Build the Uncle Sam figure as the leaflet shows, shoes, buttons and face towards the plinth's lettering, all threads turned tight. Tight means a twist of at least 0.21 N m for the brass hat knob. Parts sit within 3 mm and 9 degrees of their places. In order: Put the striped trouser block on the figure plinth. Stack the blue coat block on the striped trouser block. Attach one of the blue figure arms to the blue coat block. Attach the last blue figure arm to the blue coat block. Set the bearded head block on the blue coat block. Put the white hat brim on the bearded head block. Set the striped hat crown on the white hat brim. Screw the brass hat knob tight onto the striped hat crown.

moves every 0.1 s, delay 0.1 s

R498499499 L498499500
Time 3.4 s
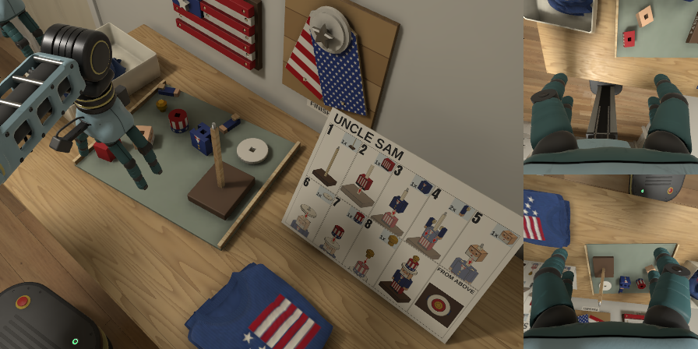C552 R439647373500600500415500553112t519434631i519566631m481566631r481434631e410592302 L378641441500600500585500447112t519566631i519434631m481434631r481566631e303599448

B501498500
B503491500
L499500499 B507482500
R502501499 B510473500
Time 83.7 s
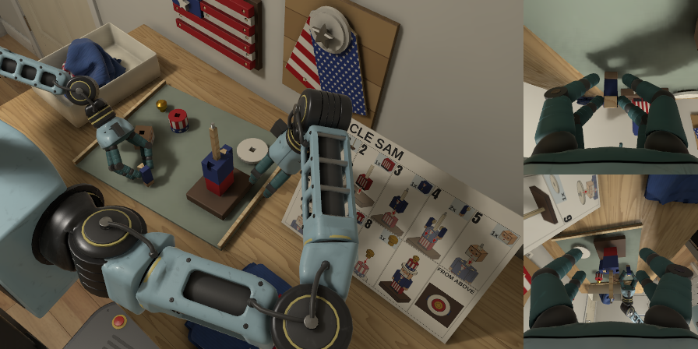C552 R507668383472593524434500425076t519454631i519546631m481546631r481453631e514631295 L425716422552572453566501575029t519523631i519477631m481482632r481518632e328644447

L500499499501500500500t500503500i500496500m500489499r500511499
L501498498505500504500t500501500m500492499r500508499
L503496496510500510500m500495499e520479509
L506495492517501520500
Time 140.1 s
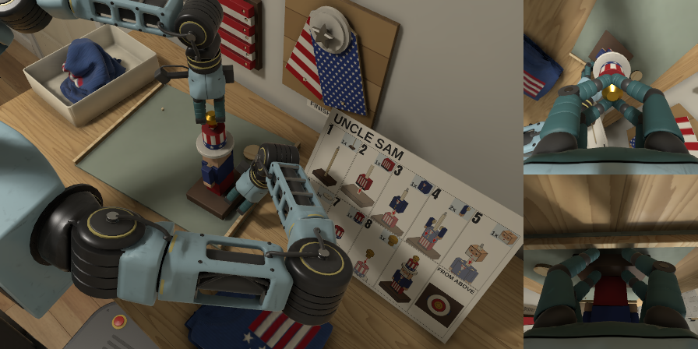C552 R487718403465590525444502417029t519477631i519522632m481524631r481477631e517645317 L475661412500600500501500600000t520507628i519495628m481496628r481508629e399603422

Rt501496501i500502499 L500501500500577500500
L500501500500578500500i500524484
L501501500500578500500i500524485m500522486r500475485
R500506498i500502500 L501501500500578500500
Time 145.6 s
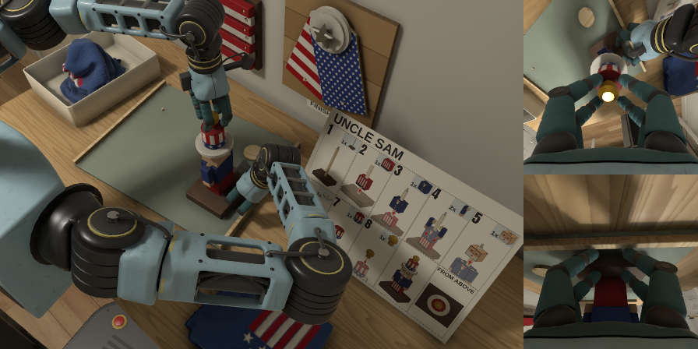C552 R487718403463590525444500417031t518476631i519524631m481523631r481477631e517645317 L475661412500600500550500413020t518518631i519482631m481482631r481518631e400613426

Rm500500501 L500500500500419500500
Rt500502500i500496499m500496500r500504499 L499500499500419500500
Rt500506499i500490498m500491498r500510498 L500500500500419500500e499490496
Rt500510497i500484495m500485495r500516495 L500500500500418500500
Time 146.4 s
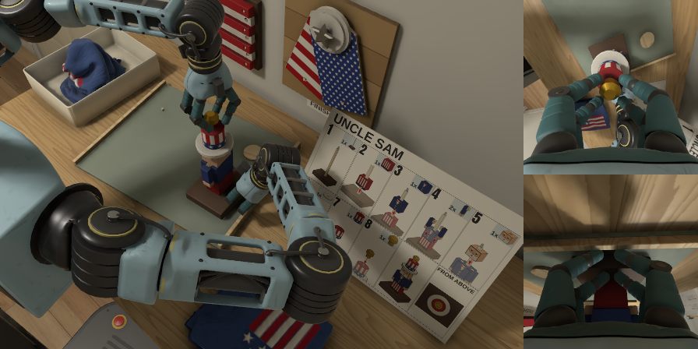C552 R487719403463590525444500417013t518483629i519512628m481513627r481491627e517646318 L475662412500600500582500557020t518518631i519482631m481482631r481518631e399608425

R501506497t501497501i500506502m500506503r500491503 L499499499500419500500
Rt501496501i500506502m500508503r500491503 L500500500500419500500
Ri500507502r500491503 L500500500500418500500
Ri500507502m500509503 L500500500500418500500
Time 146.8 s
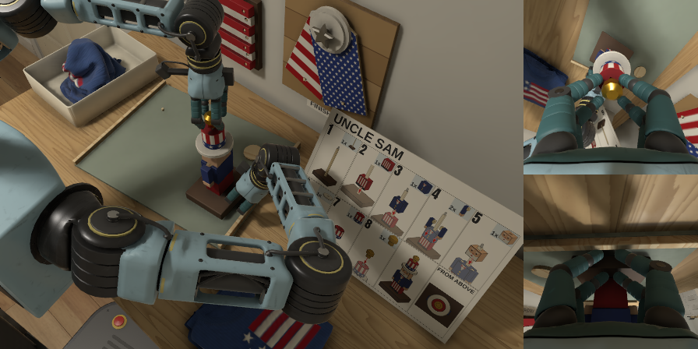C552 R487719403464590525444501417015t518483630i519513628m481511628r481489628e517646318 L474661412500600500498500600020t518518631i519482631m481482631r481518631e399605423

Rt501496501i500507502r500490503 L500500500500418500500
Rm500510503 L500500499500434500500
L500500499500457500500
Ri500505501r500490503
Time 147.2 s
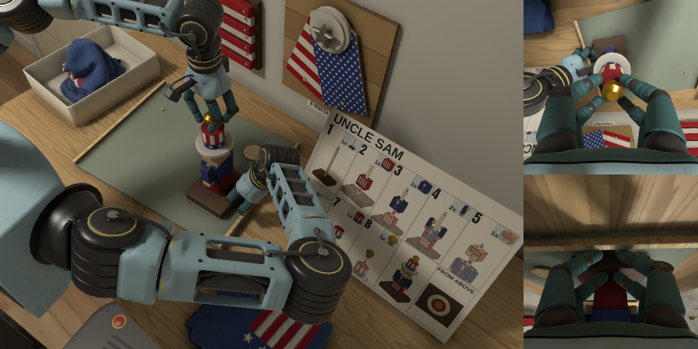C552 R487719403464590525444501417019t518482630i519517629m481511628r481489628e517646317 L474661412500600500423500564020t518518631i519482631m481482631r481518631e399602421

Rt500496501
Rm500510503r500490503
hold
Lt500498500i500501500m500501500r500498500
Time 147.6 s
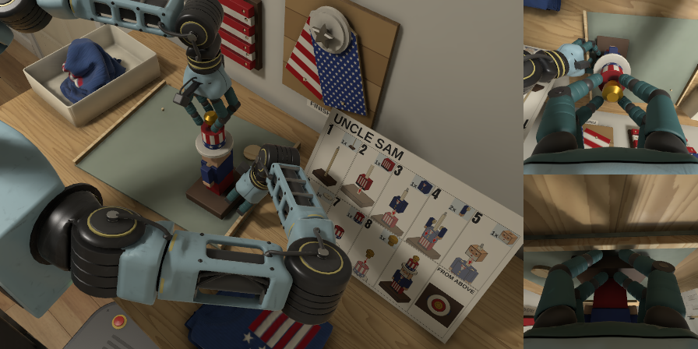C552 R487719403463590525444501417021t518481630i519518630m481512628r481488628e517646317 L474661412500600500413500549020t518518631i519482631m481482631r481518631e399602421

L500500501t500494500i500504500m500505500r500494500
L499501503
L498501503t500494500i500504500m500505500r500494500
Rt501497501 Lt500499500i500504500m500505500r500500499
L500501501500515500500i500504500m500505500r500502500
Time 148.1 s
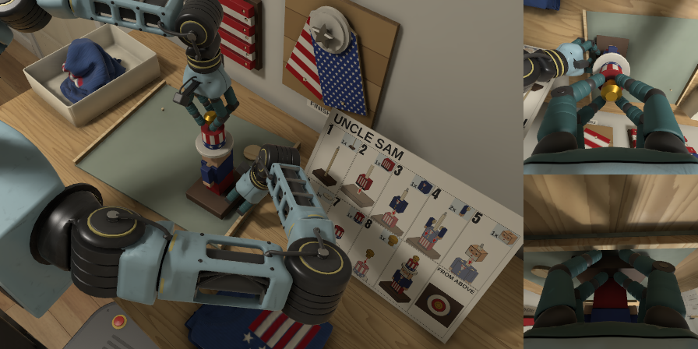C552 R487719403463590525444501417022t518481630i519519630m481512628r481488628e517646317 L474662413500600500413500549012t518513631i519485631m481485631r481514631e399602421

L500500500500537500500t500499500i500502500m500501500r500499500
L500500500500557500500t500490496i500511495m500512495r500486495
L500500500500569500500t500484493i500521490m500520489r500476489
L500500500500573500500t500482491i500525486m500525485r500473485
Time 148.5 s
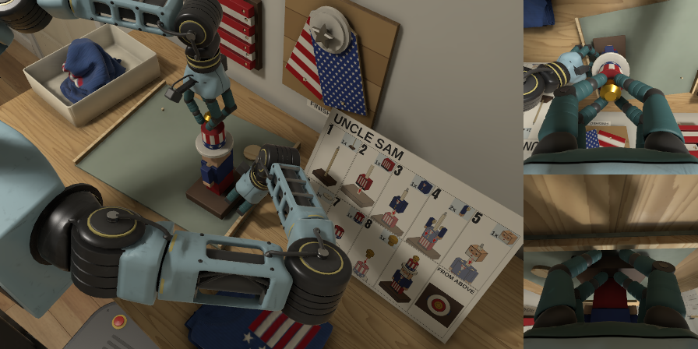C552 R487719403463590525444501417022t518480630i519519630m481512628r481488628e517646317 L474662413500600500431500572006t518510631i519488631m481490631r481511631e399603422

L500499500500575500500m500522487r500478487
L500499500500576500500t499487493i500520489m500519489r500481489
L500499500500576500500t499490495i500517492m500516492r500485492
L500499500500576500500t499492496i500514493m500513493r500487493
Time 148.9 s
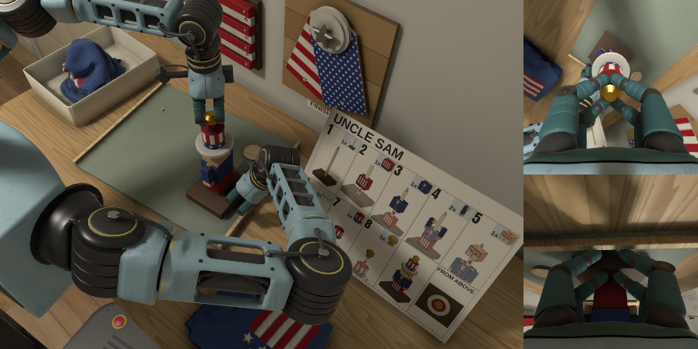C552 R487719403463589525444501417022t518481630i519519630m481512628r481488628e517646317 L474662413500600500503500600000t520506629i519491630m481493629r481506629e399606424

L499499500501576500500t499493497i500513495m500512495r500489495
L499499500501576500500t499494497i500511495m500510495r500490495
L499499500500576500500t499494498r500491496
L499499500500576500500t499495498i500510496m500508496r500492496
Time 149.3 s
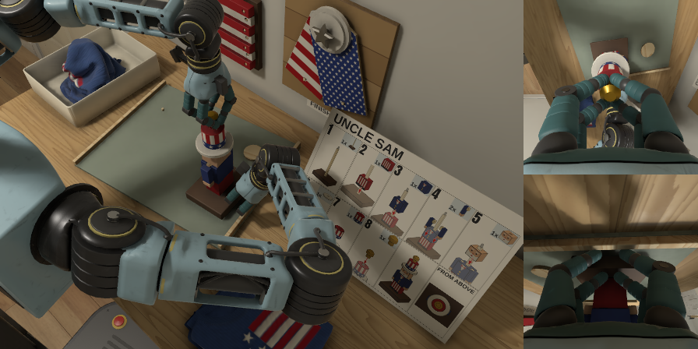C552 R487719403463589525444501417022t518481630i519519630m481512628r481488628e517646317 L474662413500600500575500566000t520506629i519490630m481493630r481506629e399609426

L500499501500577500500i500508497m500507497r500493497e501504501
L500499501500577500500t499496498i500507497m500506497r500494497
L500499501500577500500t499497499i500506498m500505498r500495498
L500499501500576500500i500505498m500504498r500496498
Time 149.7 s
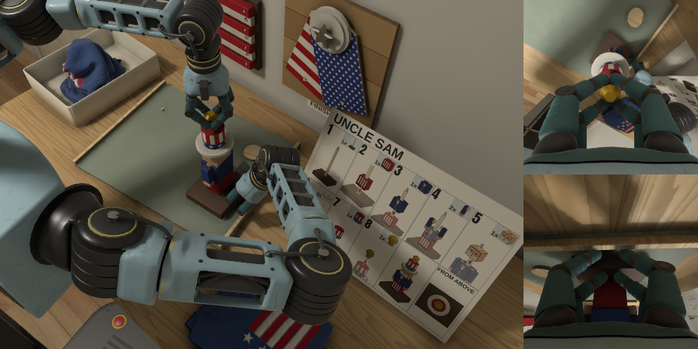C552 R487719403463590525444501417023t518480630i519519630m481512628r481488628e517646317 L474662413500600500599500489001t520507630i519490630m481493630r481507629e399611426

L500499501500576500500t499498499m500503498
L500499501500576500500i500504498m500503499r500497499
L500499500500576500500t499498499i500503499m500502499
L500499500500576500500
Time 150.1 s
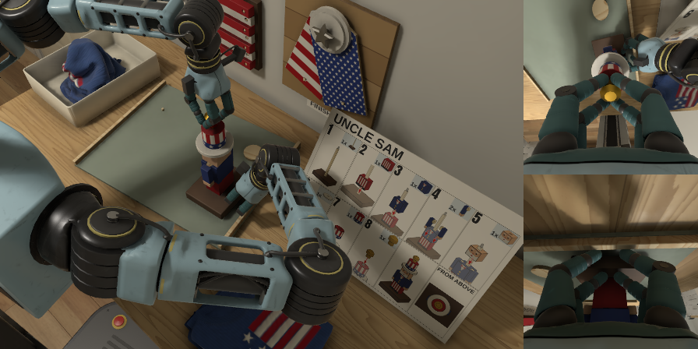C552 R487719403463590525444501417023t518480630i519519630m481512628r481488628e517646317 L474662413500600500560500420002t520507630i519490630m481493630r481507630e399613427

L500499500500576500500i500504498
L500499500500577500500
L500499500500577500500
L500499500500577500500
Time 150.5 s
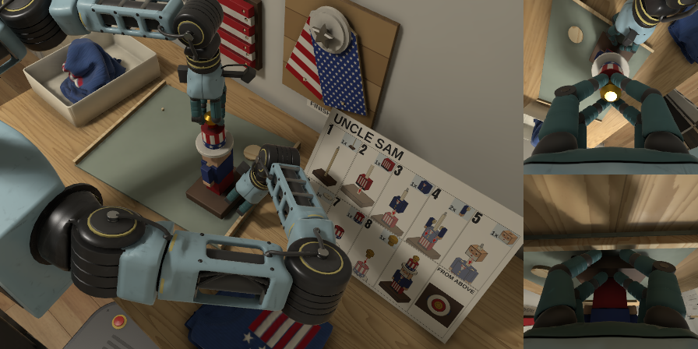C552 R487719403463590525444501417023t518480630i519519630m481512628r481488628e517646317 L474662413500600500482500402002t520507630i519489630m481493630r481508630e400615427

L501499500500576500500t499497499m500503498r500496498
L501499500500576500500i500505498r500495498
L500499500500576500500
L500499500500562500500
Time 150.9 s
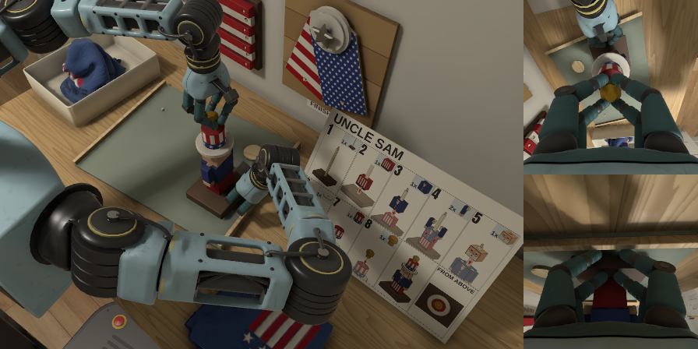C552 R487719403463590525444501417023t518480630i519519630m481512628r481488628e517646317 L474662413500600500416500446002t520507630i519489630m481493630r481507630e400616428

L500499499500540500500
hold
Lt499498499i500504499m500502499r500497499
Lt499499499i500503499r500498499
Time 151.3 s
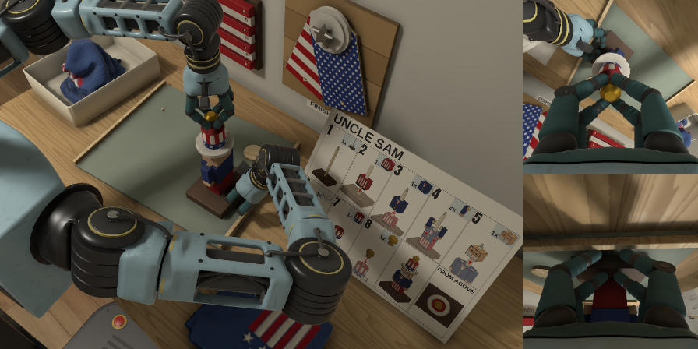C552 R487719403463590525444501417023t518480630i519519630m481512628r481488628e517646317 L474662413500600500400500497002t520507630i519489630m481492630r481507630e400617428

hold
Li500503499m500501499
Lt499500500i500502499m500500499r500499500
Lt499505501i500498500m500496501r500504501
Lt499509501i500494500m500491501r500509501
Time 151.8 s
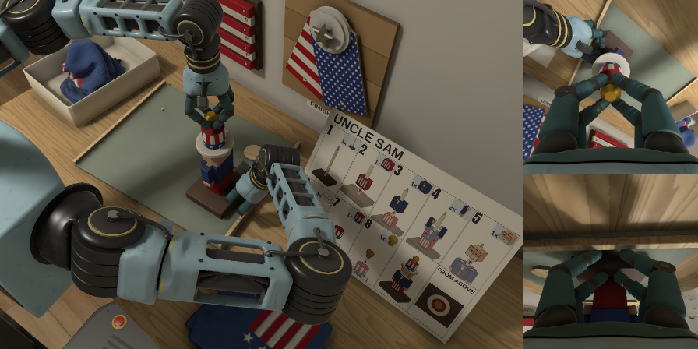C552 R487719403463590525444501417023t518480630i519519630m481512628r481488628e517646317 L474662413500600500400500498002t520508630i519489630m481492630r481508630e400617428

Lt499510501i500493501m500491502r500510501
Lt499508500i500494500m500491501r500509500
Lt500503500m500495500r500505500
Li500499500m500498500r500502500
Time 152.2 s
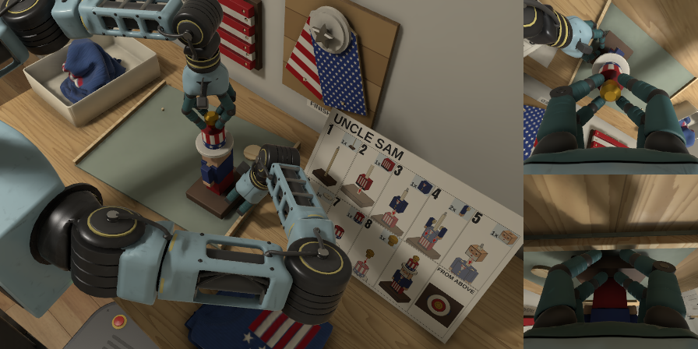C552 R487719403463590525444501417023t518480630i519519630m481512628r481488628e517646317 L474662413500600500400500498018t519518631i519483631m481483631r481516631e400617428

hold
L500500500500485500500m500501500
L500500500500461500500
L500500500500439500500
